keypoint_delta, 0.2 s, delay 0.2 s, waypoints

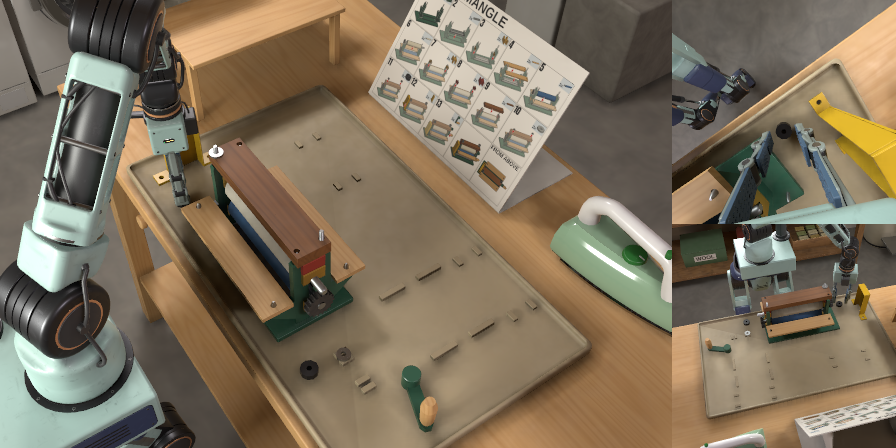R -284 1053 1024, 0 100 0, -24 0 97, 41. Base. Camera 1112, 0 75 66, 100 0 0

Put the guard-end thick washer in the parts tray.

R503403496483500504516500498 B500500500
